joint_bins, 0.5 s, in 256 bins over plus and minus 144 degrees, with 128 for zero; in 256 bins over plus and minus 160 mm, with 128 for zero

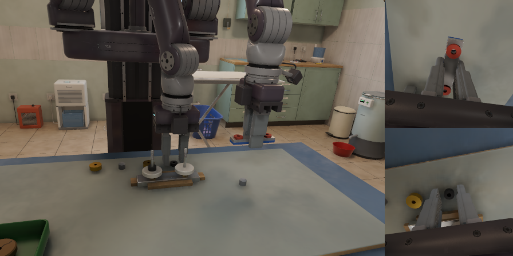R joints -35 49 33 74 -1 24 35, 406 48 28, -1 -1 -100, -1 100 -1, 28. L joints 1 28 56 60 0 36 -90, 487 198 102, 0 0 -100, 100 1 0, 19. Torso joints 837. Base. Camera 952 -72 308, -90 26 -34, 26 96 6

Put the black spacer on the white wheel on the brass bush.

128 129 128 128 128 128 128 75 128 128 128 128 128 128 128 0 128 128 128 128
